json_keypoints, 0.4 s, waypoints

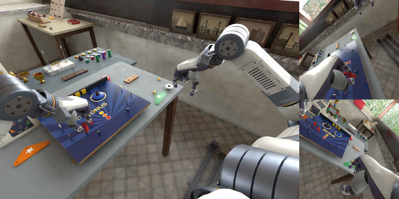R 382 -440 1007, 0 0 -100, 100 10 0, 38, tips 15 11 125, 15 83 126, 6 43 74, -10 40 66, -22 39 60. L 488 -86 963, 0 0 -100, -46 89 -1, 3, tips 18 -34 124, 17 -59 126, 7 -45 63, -10 -43 56, -22 -41 51. Base. Head -39 40. Camera 115 -54 1335, 59 -49 -65, -64 -77 0
{"right": {"points": [382.3, -440.2, 1126.8, 353.7, -443.2, 1006.9, 410.9, -437.6, 1006.8], "thumb": [14.8, 10.5, 124.8], "index": [14.7, 82.8, 125.7], "middle": [6.0, 43.3, 74.2], "ring": [-9.7, 40.3, 66.1], "little": [-21.5, 39.2, 59.8]}, "left": {"points": [487.8, -85.9, 1082.8, 483.1, -76.0, 962.8, 493.7, -96.7, 962.9], "thumb": [17.5, -34.0, 124.3], "index": [16.8, -59.3, 125.7], "middle": [6.7, -45.1, 62.6], "ring": [-10.0, -43.4, 55.6], "little": [-21.7, -41.4, 50.6]}, "base": [0.0, 0.0, 0.000], "head": [-0.689, 0.704]}

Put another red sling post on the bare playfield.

{"right": {"points": [382.4, -440.3, 1126.8, 353.7, -443.3, 1006.8, 411.1, -437.7, 1006.8], "thumb": [14.9, 10.7, 124.8], "index": [14.7, 83.0, 125.7], "middle": [6.0, 43.3, 74.3], "ring": [-9.8, 40.6, 65.3], "little": [-21.3, 39.2, 59.9]}, "left": {"points": [488.1, -86.2, 1004.9, 484.2, -77.8, 884.9, 493.3, -95.6, 885.0], "thumb": [18.0, -47.2, 120.2], "index": [18.6, -44.7, 120.6], "middle": [6.7, -45.1, 62.5], "ring": [-10.2, -43.7, 55.4], "little": [-21.0, -40.6, 51.3]}}
